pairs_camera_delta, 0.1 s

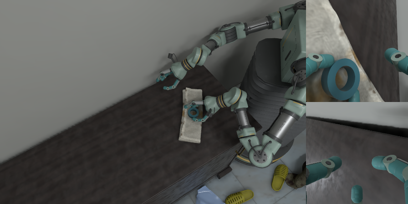R 51 -109 1211, -74 49 47, 64 28 72, 50, tips 0 -33 147, 29 16 147, -29 17 147. L 204 46 1172, -78 29 55, -63 -43 -65, 76, tips 0 52 146, 34 -25 145, -35 -26 145. Camera 1908, -9 -52 -85

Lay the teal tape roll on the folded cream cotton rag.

R: position x=+0 y=+0 z=+0 grip=+1 thumb thumb_x=+0 thumb_y=+0 thumb_z=+0 index index_x=+0 index_y=+1 index_z=+0 middle middle_x=+0 middle_y=+0 middle_z=+0 | L: position x=+0 y=+0 z=+2 rotation rx=+0.0 ry=+0.1 rz=+0.0 grip=+5 thumb thumb_x=+0 thumb_y=+0 thumb_z=+0 index index_x=+2 index_y=-5 index_z=+0 middle middle_x=-1 middle_y=-5 middle_z=+0
